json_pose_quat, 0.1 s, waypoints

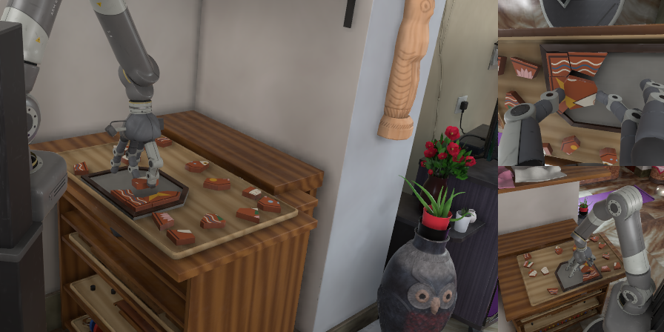R 369 -231 74, -13 -10 -99, 74 65 -16, 55, tips 0 -41 176, 30 109 169, 0 38 178, -30 108 169. Base. Camera -1000 -486 706, 92 -2 -38, 3 -99 10
{"arm": {"position": [0.369, -0.231, 0.074], "rotation": [0.037, -0.411, -0.908, 0.069], "gripper": 0.055, "thumb": [0.000, -0.041, 0.176], "index": [0.030, 0.109, 0.169], "middle": [0.000, 0.038, 0.178], "ring": [-0.030, 0.108, 0.169]}, "base": [0.000, 0.000, 0.000]}

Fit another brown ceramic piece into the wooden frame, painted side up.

{"arm": {"position": [0.368, -0.231, 0.070], "rotation": [0.042, -0.411, -0.908, 0.072], "gripper": 0.041, "thumb": [0.000, -0.037, 0.175], "index": [0.030, 0.108, 0.169], "middle": [0.000, 0.031, 0.177]}, "base": [0.000, 0.000, 0.001]}
